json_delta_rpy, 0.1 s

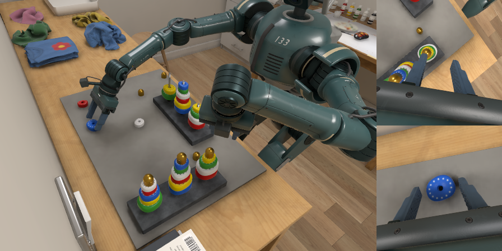R 738 -87 38, 53 15 -83, 26 -97 -1, 67. L 441 298 256, -26 -31 -91, -77 64 0, 43. Base. Camera 716 672 700, -31 -65 -69, -93 37 6

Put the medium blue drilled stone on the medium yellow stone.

{"right": {"position": {"x": 0.0, "y": 0.2, "z": -3.3}, "rotation": {"roll": -0.2, "pitch": -0.1, "yaw": 0.0}}}
